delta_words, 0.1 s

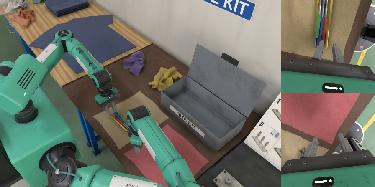R -22 913 566, -1 100 -1, -26 -1 -97, 56. L -174 949 801, 12 98 -15, -79 1 -62, 25. Base. Camera 1012, -1 71 70, 100 2 0

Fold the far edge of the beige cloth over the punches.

R left 26 down 13 away 18 cw 9 close 6 L left 16 down 3 away 1 tipaway 2 tipleft 2 B500500500
